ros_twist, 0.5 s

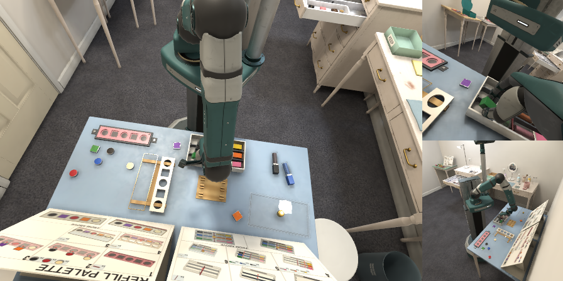R 292 211 852, 13 -24 -96, -89 -46 -1, 18, tips 15 30 125, 21 63 126, 4 64 125. Base. Camera 566 404 1599, -42 -23 -88, -60 79 9

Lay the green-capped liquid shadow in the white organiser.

twist: {linear: {x: 0.000, y: 0.000, z: 0.000}, angular: {x: 0.00, y: 0.00, z: 0.00}}
gripper: {position: 0.032}
thumb: {thumb_x: 0.002, thumb_y: -0.015, thumb_z: 0.000}
index: {index_x: 0.000, index_y: 0.011, index_z: -0.002}
middle: {middle_x: 0.000, middle_y: 0.009, middle_z: 0.000}
cmd_vel: {linear: {x: 0.000, y: 0.000}, angular: {z: 0.000}}
